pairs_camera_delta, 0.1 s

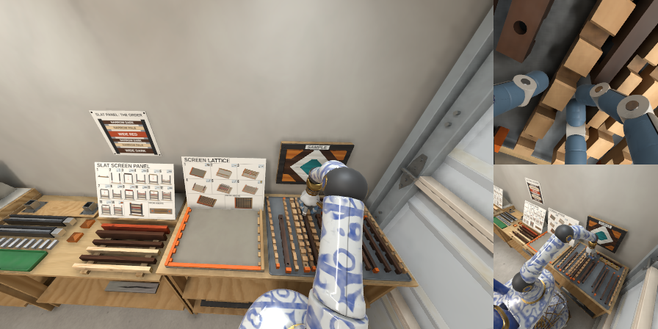R 309 248 869, 0 80 60, -100 -2 2, 19, tips 0 -35 146, 7 4 147, -7 4 147. Base. Camera 748, 0 -80 -60

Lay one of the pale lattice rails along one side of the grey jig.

position x=+0 y=+0 z=+0 grip=-18 thumb thumb_x=+0 thumb_y=+4 thumb_z=+0 index index_x=-4 index_y=-2 index_z=+0 middle middle_x=+4 middle_y=-2 middle_z=+0
